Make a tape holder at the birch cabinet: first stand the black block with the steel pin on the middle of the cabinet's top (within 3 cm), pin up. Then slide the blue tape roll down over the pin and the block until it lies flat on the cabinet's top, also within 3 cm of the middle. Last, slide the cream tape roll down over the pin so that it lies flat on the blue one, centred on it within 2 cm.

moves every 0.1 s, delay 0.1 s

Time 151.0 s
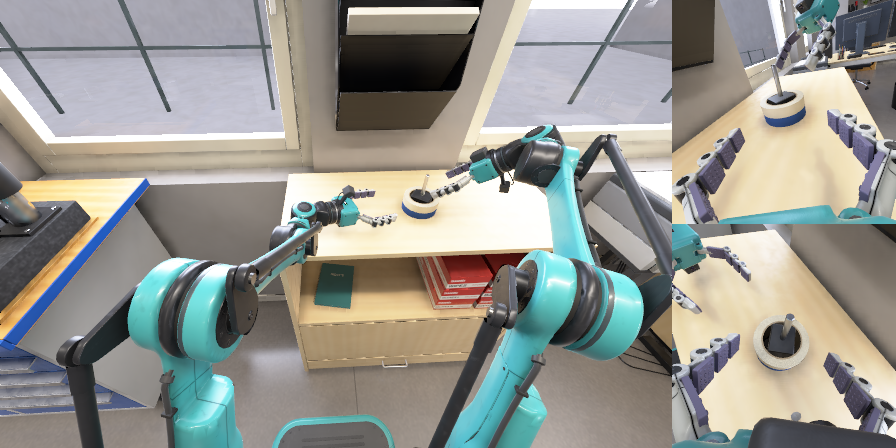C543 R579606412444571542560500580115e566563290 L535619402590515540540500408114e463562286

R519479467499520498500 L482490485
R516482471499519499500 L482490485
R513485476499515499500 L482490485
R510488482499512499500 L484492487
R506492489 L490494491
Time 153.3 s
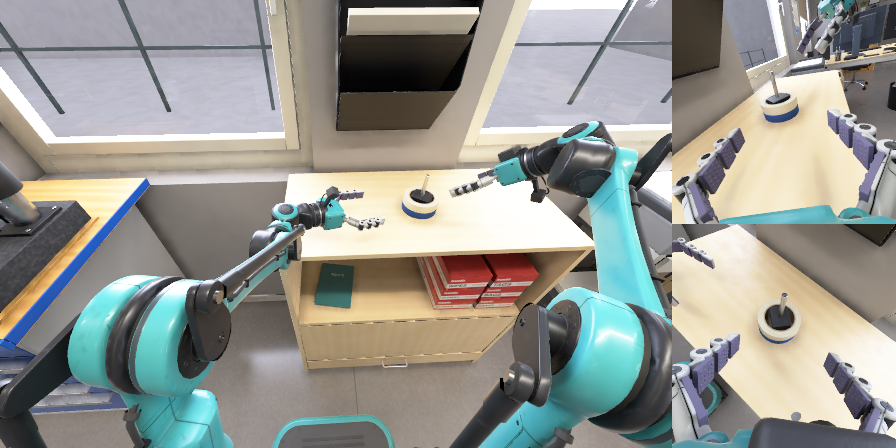C543 R589598398460573556581500558115e559554271 L526614395591515540540500408114e460557278

done
